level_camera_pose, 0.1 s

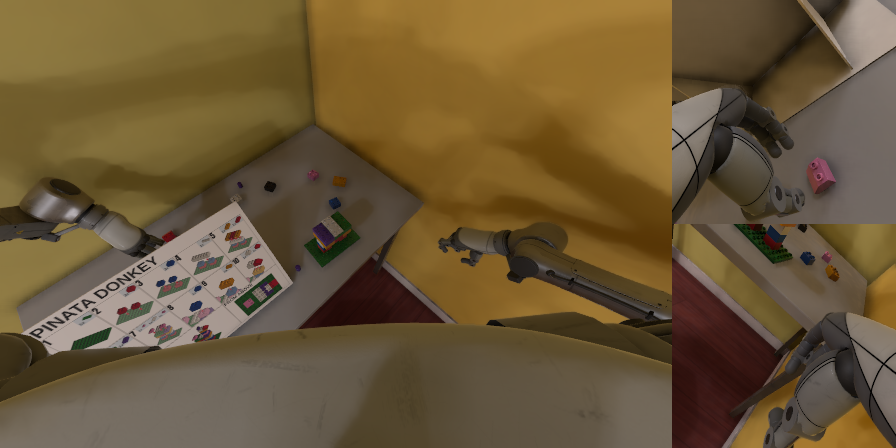R 360 690 282, 0 100 0, -81 0 59, 25, tips 15 22 123, 17 80 124, 7 47 80, -11 43 71. L -514 639 279, 13 97 19, -83 0 56, 43, tips 14 -21 134, 26 -80 135, 7 -80 135, -11 -43 71. Base. Camera 712, 0 87 50, 100 0 0
R590673320500600500419500559025t500500500i500500500m500500500r500500500 L372660320513597519417500556043t500500500i500500500m500500500r500500500 B500500500

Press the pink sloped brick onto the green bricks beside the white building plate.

R590673320500600500419500559026t500501500 L371660319513598518419500558043i500501500
